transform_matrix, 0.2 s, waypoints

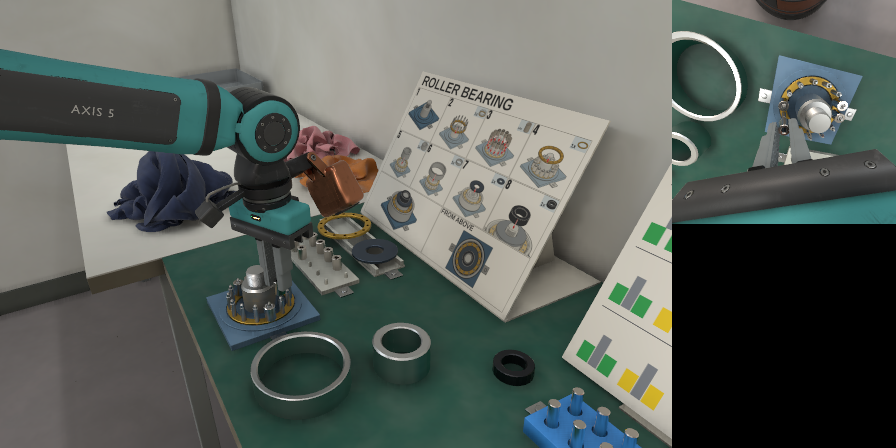R 642 -197 75, 0 0 -100, 0 100 0, 15. Camera 194 -679 486, 69 57 -45, 61 -79 -6
matrix: -1.000 0.003 0.001 0.642 0.003 1.000 -0.002 -0.197 -0.001 -0.002 -1.000 0.075; gripper: 0.015

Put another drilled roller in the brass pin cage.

matrix: -1.000 0.012 0.001 0.641 0.012 1.000 -0.001 -0.197 -0.001 -0.001 -1.000 0.053; gripper: 0.009
